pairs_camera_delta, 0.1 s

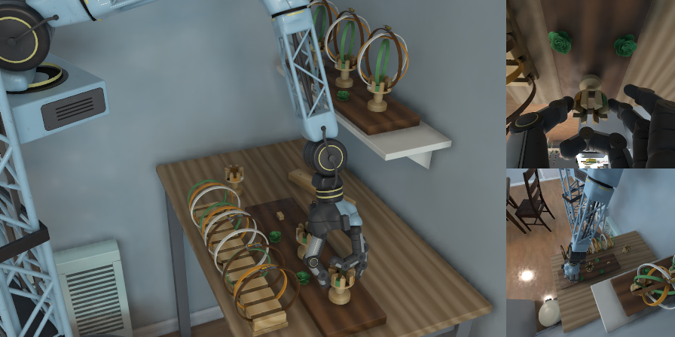R 199 240 1248, 16 97 19, 93 -21 30, 57, tips 0 -41 176, 30 66 178, 0 39 180, -30 -25 119. Base. Camera 949, 0 -86 -51

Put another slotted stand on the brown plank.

position x=+0 y=+5 z=+3 grip=-14 thumb thumb_x=+0 thumb_y=+6 thumb_z=-1 index index_x=+0 index_y=+0 index_z=+0 middle middle_x=+0 middle_y=-8 middle_z=-1 ring ring_x=+0 ring_y=+0 ring_z=+0
